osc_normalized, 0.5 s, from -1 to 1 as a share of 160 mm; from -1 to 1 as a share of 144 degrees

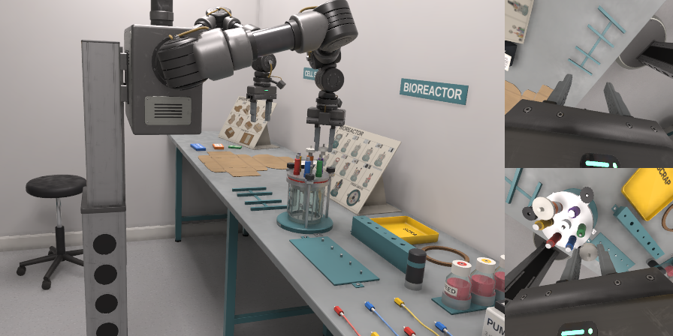R 537 -73 272, 0 0 -100, 82 -57 0, 30. L 454 308 308, 0 0 -100, -92 -39 0, 60. Base. Camera -116 -1385 552, 30 92 -24, 95 -30 5

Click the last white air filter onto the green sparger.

[0.011, 0.104, -0.055, 0.000, 0.000, 0.000, 0.66, 0.000, 0.000, 0.000, 0.000, 0.000, 0.000, -0.09, 0.000, 0.000, 0.000]
